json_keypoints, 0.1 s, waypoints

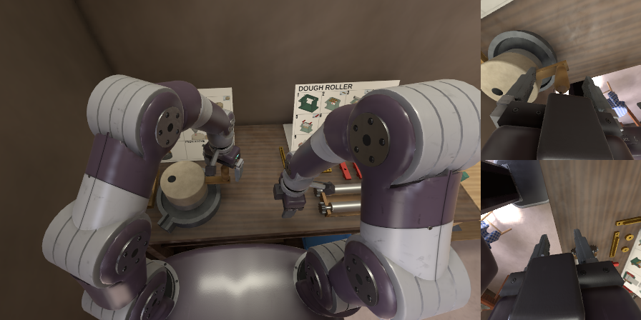R 271 -157 175, 0 0 -100, 100 0 0, 50. L 400 24 189, 0 0 -100, -50 -87 0, 94. Base. Camera 13 -5 799, 57 -3 -82, -6 -100 0
{"right": {"points": [271.6, -157.2, 295.4, 236.6, -157.0, 175.4, 306.4, -156.9, 175.3]}, "left": {"points": [400.4, 23.8, 309.3, 371.5, -25.4, 189.3, 428.4, 73.4, 189.3]}, "base": [0.0, 0.0, 0.000]}

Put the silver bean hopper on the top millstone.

{"right": {"points": [271.7, -156.4, 295.5, 236.7, -156.3, 175.5, 306.5, -156.2, 175.4]}, "left": {"points": [400.0, 30.0, 349.3, 371.8, -19.5, 229.3, 427.8, 79.8, 229.4]}, "base": [0.6, 0.4, -0.001]}
